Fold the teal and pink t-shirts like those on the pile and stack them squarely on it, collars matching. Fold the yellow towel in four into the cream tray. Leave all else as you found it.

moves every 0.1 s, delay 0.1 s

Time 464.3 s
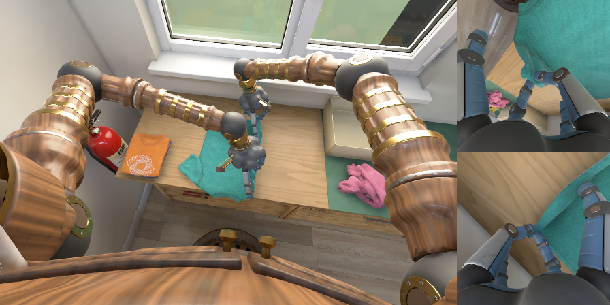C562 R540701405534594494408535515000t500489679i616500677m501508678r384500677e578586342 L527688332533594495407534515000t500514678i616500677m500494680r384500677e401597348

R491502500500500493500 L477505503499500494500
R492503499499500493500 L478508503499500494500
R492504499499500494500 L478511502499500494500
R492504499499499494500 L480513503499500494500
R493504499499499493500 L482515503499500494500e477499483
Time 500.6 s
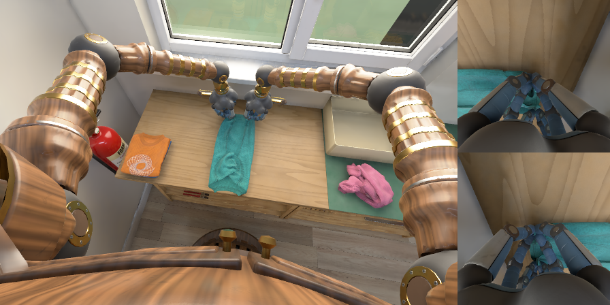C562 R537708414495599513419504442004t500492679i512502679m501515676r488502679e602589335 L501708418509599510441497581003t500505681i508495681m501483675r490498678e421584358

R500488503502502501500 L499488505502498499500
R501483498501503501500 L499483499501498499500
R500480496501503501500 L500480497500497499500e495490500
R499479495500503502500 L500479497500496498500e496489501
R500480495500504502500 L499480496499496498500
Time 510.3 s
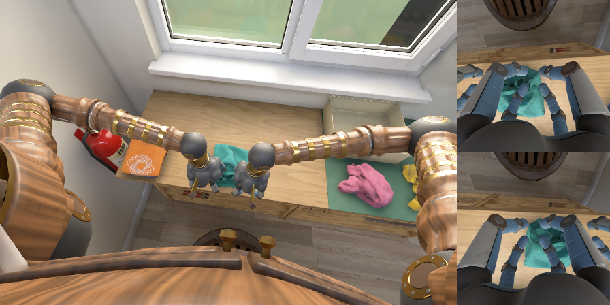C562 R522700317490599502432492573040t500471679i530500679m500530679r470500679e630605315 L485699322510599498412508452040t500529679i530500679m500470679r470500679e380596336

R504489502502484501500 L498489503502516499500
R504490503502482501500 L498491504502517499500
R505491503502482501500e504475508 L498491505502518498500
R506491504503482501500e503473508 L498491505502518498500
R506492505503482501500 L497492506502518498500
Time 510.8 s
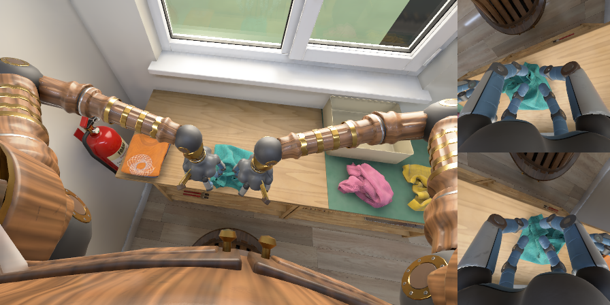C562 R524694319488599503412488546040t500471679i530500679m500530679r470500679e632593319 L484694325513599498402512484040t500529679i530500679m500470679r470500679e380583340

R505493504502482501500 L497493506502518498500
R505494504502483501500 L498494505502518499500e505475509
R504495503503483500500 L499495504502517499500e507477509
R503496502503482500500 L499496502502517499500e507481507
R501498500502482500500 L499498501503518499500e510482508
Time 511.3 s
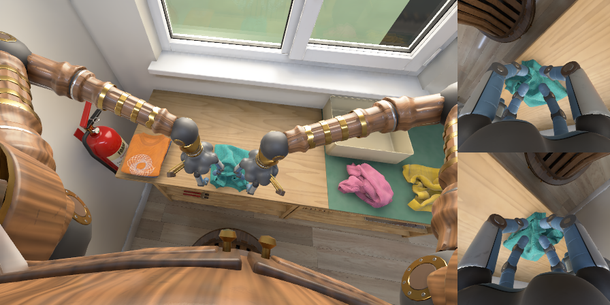C562 R526692321486599503402485513040t500471679i530500679m500530679r470500679e632582322 L482691328514599497403515518040t500529679i530500679m500470679r470500679e382571344

R500499499502482499500 L500500500503518500500
R499500499502482499500 L501500499502518501500
R499501500502482498500 L502501498502518501500
R499503500502483498500 L503502498502518501500
R498503500502483498500 L503503498502517501500
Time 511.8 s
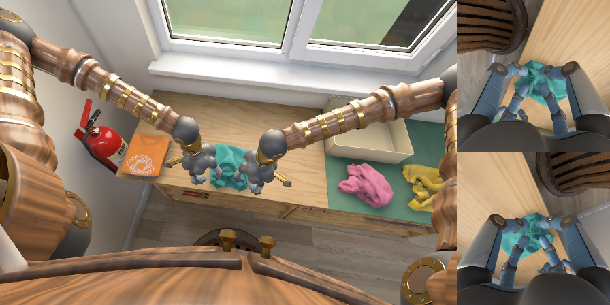C562 R526692322487599502403488481040t500471679i530500679m500530679r470500679e628576326 L483691328513599497413513548040t500529679i530500679m500470679r470500679e388564348

R497504499501482498500 L503504499503517502500
R497505499502482497500e481488513 L504505499503518502500
R497505499502484498500e482490511 L504505498502517501500
R496505499501486498500 L503505498502514501500e510502506
R496505500501489499500 L503504498502511501500e504508502
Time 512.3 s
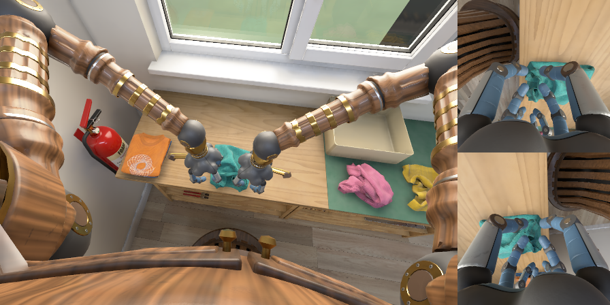C562 R524695322491600501415493448040t500471679i530500679m500530679r470500679e617569333 L484695328509600498436508576040t500529679i530500679m500470679r470500679e399561354

R497504500501492499500 L503504498501508500500e501510500
R499501499501495499500 L502502498501505500500e501506500
hold
R501500498
hold
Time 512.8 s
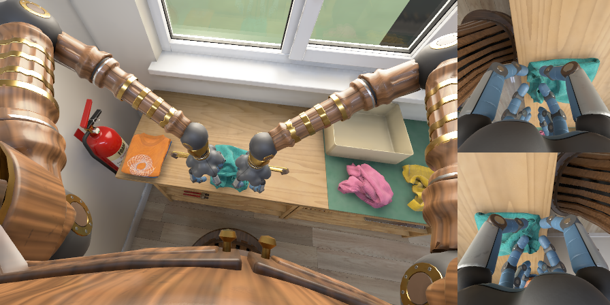C562 R524697322492600502419495441040t500471679i530500679m500530679r470500679e615569334 L485696328509600498442506581040t500529679i530500679m500470679r470500679e400564354

hold
R499499502 L499498500
R497499504501500499500 L496498501
R495499506502500498500 L494498502
R494499507502500498500 L493497503500500499500
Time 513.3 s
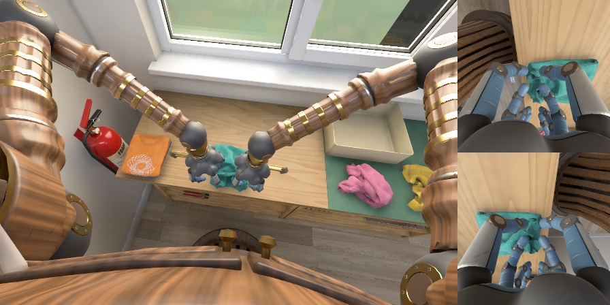C562 R522697324493600503419497442040t500471679i530500679m500530679r470500679e612569335 L484696329509600498442506581040t500529679i530500679m500470679r470500679e398563353

R493499508502500498500 L492497504
R493499509503500498500 L491497504500500499500
R492499510503500498500 L490497504500500499500e485497492
R492500510503501498500 L490497504499500499500e482500490
R492499509503501498500 L491497504e481501490
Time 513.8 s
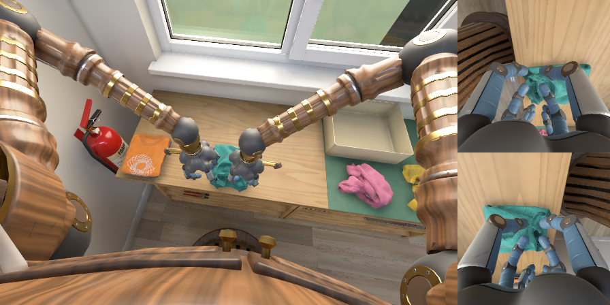C562 R519696329497600507419502442040t500471679i530500679m500530679r470500679e607569338 L479694331511599498442508581040t500529679i530500679m500470679r470500679e393560350

R492499509503500498500 L491497505500500499500e482500490
R492499509503500498500 L491498504500500498500e487498491
R492500508503500497500 L491498504
R492500508504500497500 L491498504e489497493
R491500509504500498500 L491498505e486501491
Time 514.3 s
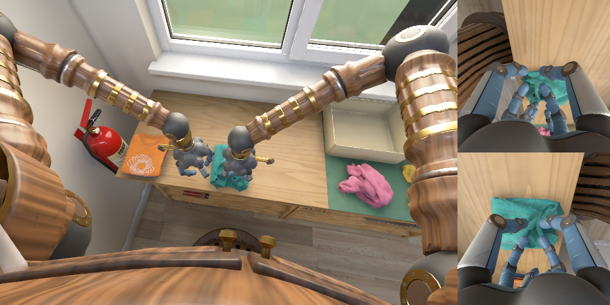C562 R514696335502599513419509442040t500471679i530500679m500530679r470500679e599569340 L474693334513599497442510581040t500529679i530500679m500470679r470500679e384559345

R490500509504500499500 L490498505e486503490
R489501509504500500500 L489498505e486501490
R489502510504500500500 L489498505e490495493
R490504508504500499500 L490499504e493494495
R492504506505500499500 L493498503e495493497
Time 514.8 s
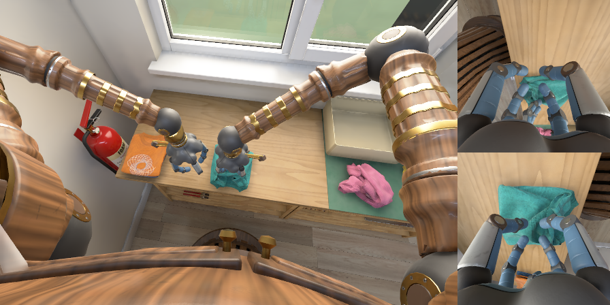C562 R508698342504598520419515443040t500471679i530500679m500530679r470500679e590571343 L467692338513599497442510581040t500529679i530500679m500470679r470500679e376559339

R495506503504500500500 L496499502e498496499
R498509500503500500500 L499499500e501497501
R500512498 L500499498500500499500e501498500
R501512495 L501499496
R500508494
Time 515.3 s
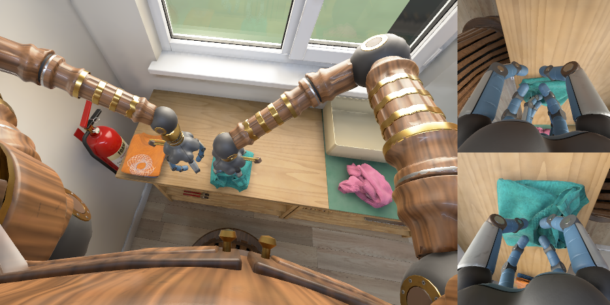C562 R506703342505597524419518444040t500471679i530500679m500530679r470500679e586576343 L466692338514599497442511581040t500529679i530500679m500470679r470500679e375557338

R500505491 L500500496
R500502488 L500500496
R500502485 L500499496
R499502483 L500499496
R499501483e496502501 L500499496
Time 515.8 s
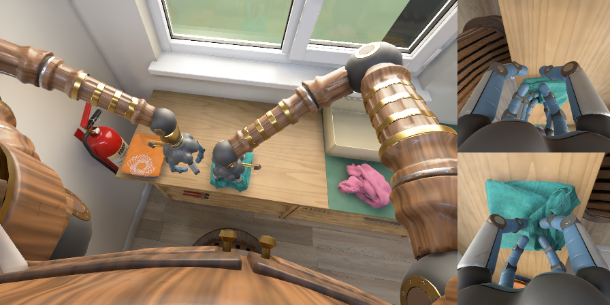C562 R505705337504597525419518444040t500471679i530500679m500530679r470500679e586579343 L466692337514599497443511581040t500529679i530500679m500470679r470500679e375558337

R500501484499500500500 L501500495
R500502484 L501500495
R499503483499500501500 L500499495
R499503483498500501500 L500499495
R499502485498500500500 L501499495
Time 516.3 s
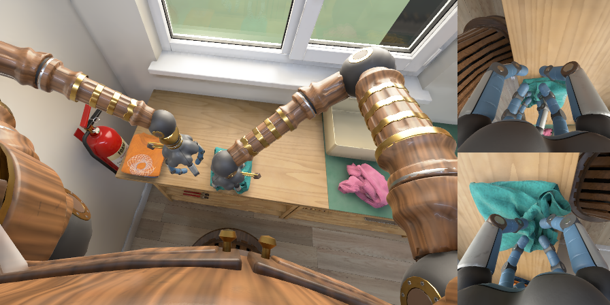C562 R505707327504597523419516444040t500471679i530500679m500530679r470500679e584582342 L465692335514599497443511581040t500529679i530500679m500470679r470500679e374558337

R500501489498500500500 L501499496
R501500492498500500500 L500499497
R501496495497500501500 L500500497
R502492496496500501500 L501500497
R503489497496500501500 L502499497
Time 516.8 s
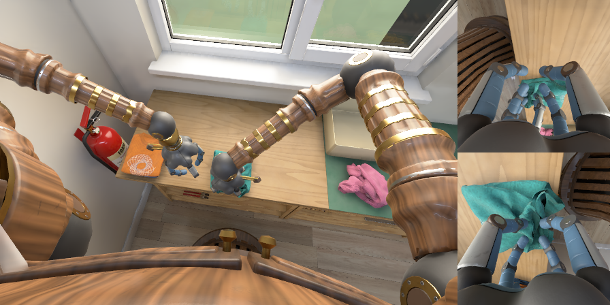C562 R505705323503598518419513443040t500471679i530500679m500530679r470500679e585582342 L465692334514599497442511581040t500529679i530500679m500470679r470500679e373559336

R503486497496500501500e506486501 L503499497
R503484498497500500500
R502484499497500500500 L502499498
R502487498 L502499498
R502490499498500501500
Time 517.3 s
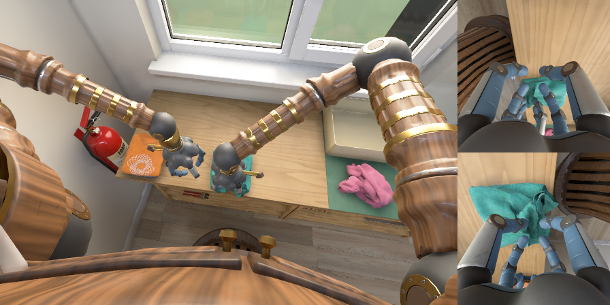C562 R506698323502599512419509442040t500471679i530500679m500530679r470500679e589575343 L466692333514599497442511581040t500529679i530500679m500470679r470500679e374559337

R502494499
hold
hold
R500500499
hold
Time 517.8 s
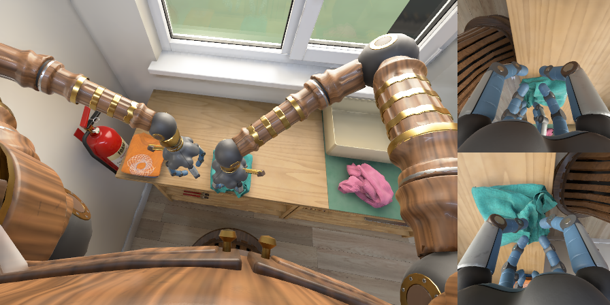C562 R506696323502599511419507442040t500471679i530500679m500530679r470500679e590574343 L466692333514599497442511581040t500529679i530500679m500470679r470500679e374559337

R502499499500502500500 L501499499500498501500
R505499499500505500500 L501499499500495501500
R509499499499508501500 L501499499499491501500
R511498499498512502500 L501499499498488501500
R513498499498515502500 L502499499498486501500
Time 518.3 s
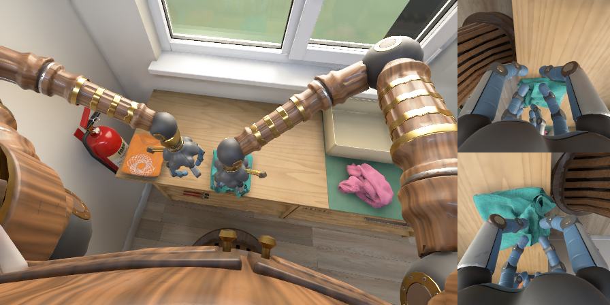C562 R509696323502600509412506453040t500471679i530500679m500530679r470500679e595576341 L466692333513599497432511573040t500529679i530500679m500470679r470500679e372562336

R515498499498516502500e523503493 L502499499498484501500
R515497499498517502500 L500499500497483501500
R515497499498517502500 L500499500497483501500
R516498499498518502500 L501499499498483501500
R516498499498518502500 L501499499498482501500
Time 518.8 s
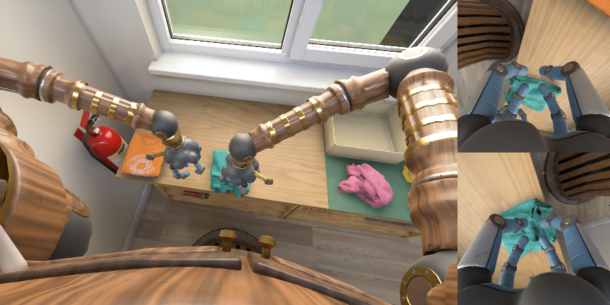C562 R516695323500600505402501480040t500471679i530500679m500530679r470500679e606578337 L466692334512599496414513550040t500529679i530500679m500470679r470500679e369567333

R516498499498517502500 L501499500497482501500
R516498499498517502500e524503488 L501499500497483501500
R516498499498517502500 L501499499497483501500
R516497499498517502500 L501499499498483501500
R515497499498517503500 L501499500498483501500
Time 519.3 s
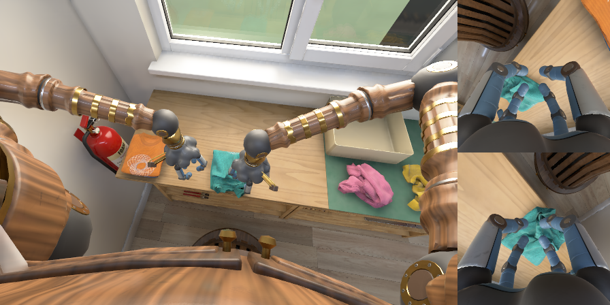C562 R525694323497600501402497517040t500471679i530500679m500530679r470500679e622582329 L466692334512599495402513514040t500529679i530500679m500470679r470500679e365574328

R516498499498518503500 L501499500497483501500e497508496
R516498499497518502500 L500499499497483501500
R516498499497517502500 L500499499498483501500
R515498499498517502500e521503483 L501499500498483501500
R515498499498517502500 L501499500497483501500
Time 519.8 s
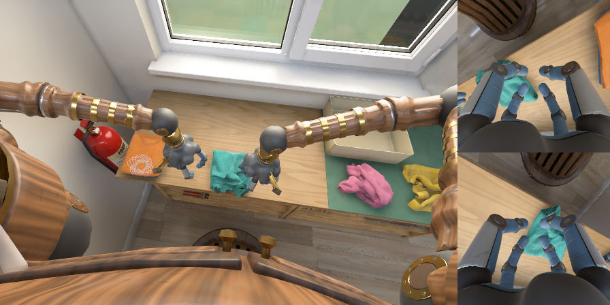C562 R533693323492600498413494550040t500471679i530500679m500530679r470500679e636585318 L466691334513599494403511480040t500529679i530500679m500470679r470500679e363580324

R516498499498517502500 L500499500497483501500
R516498499498517502500 L501499499497483501500
R515497499498517502500 L501499499498484501500
R513497498498515502500 L500499500498485501500
R511498498498513502500 L500499500498487501500
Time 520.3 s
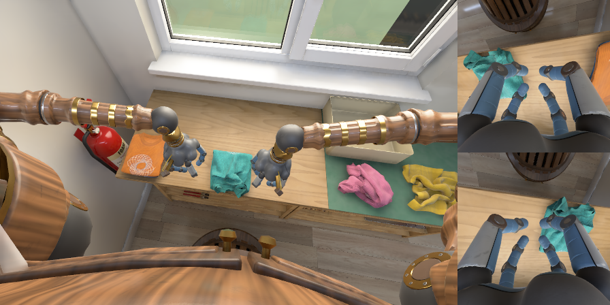C562 R541692323487599497434493575040t500471679i530500679m500530679r470500679e647589307 L466691335513599492414508450040t500529679i530500679m500470679r470500679e361586320

R509499499499510501500 L500499500498490501500
R506499500500506500500 L501499499499494501500
R503500500500502500500
L500500499
R500499499500500500500 Le501497503
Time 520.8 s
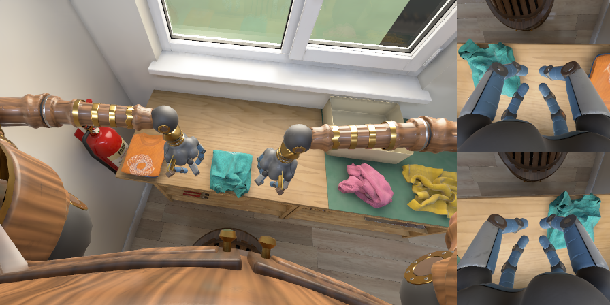C562 R543692323486599498442494581040t500471679i530500679m500530679r470500679e650590303 L466691335513599492419506441040t500529679i530500679m500470679r470500679e361588319

hold
hold
R496500497e496499505 L506499496
R491500496 L511499492
R487501495 L515500489
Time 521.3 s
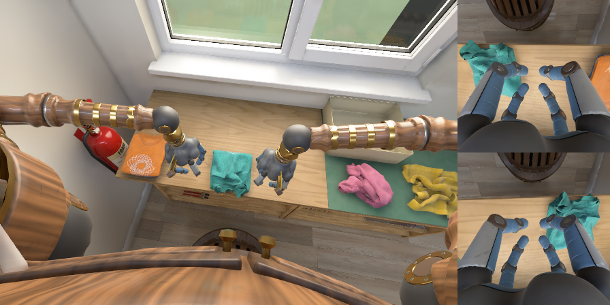C562 R542692322486599498442494581040t500471679i530500679m500530679r470500679e649590304 L467691334513599492419506442040t500529679i530500679m500470679r470500679e361588320

R484502494 L517502488
R482502494 L520503487
R481503494500500499500 L521503486
R482505494 L520504486500500501500
R483506494 L519506488
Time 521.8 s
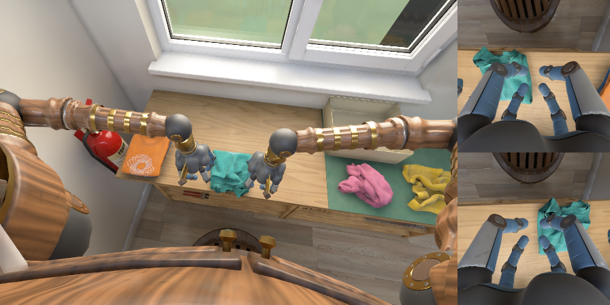C562 R532693320487599497442494581040t500471679i530500679m500530679r470500679e642595309 L477693328512599492419505442040t500529679i530500679m500470679r470500679e368594325

R485506495 L518507488
R485507496e485508510 L516508489
R486509497500500499500 L515509490501500501500
R487511498 L514511491
R489515498501500499500 L513515492501500501500e516513506
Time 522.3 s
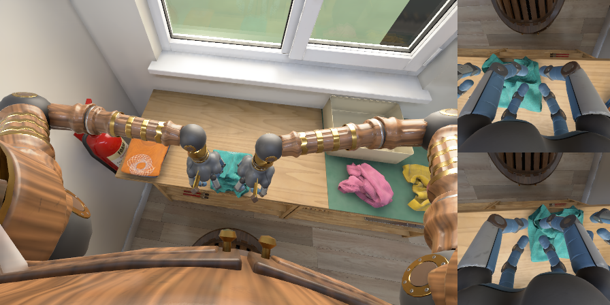C562 R523698318488599497442495581040t500471679i530500679m500530679r470500679e632601315 L487698322511599493419504441040t500529679i530500679m500470679r470500679e379604330

R491519497502500499500 L511519493502500501500e515513505
R495519498501500498500 L507519495502500502500
R498517498500500497500 L503517498501500502500
R500514499 L501514499501500502500
R500511499500500499500 L500511499
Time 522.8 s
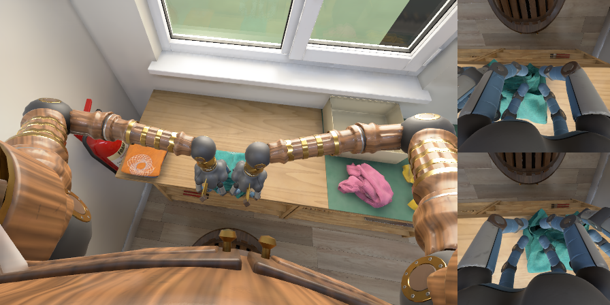C562 R521708318492600498442497581040t500471679i530500679m500530679r470500679e626607317 L490707320508600495419503442040t500529679i530500679m500470679r470500679e384610332

R500506499 L500506499500500501500
hold
hold
L501499499m501500500
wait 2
Rt500503500i498500500m500497500r503500500 Lt500498500i497500500m500503500r502500500
Rt500505500i495500500m500495500r505500500 Lt500496500i495500500m500505500r504500500
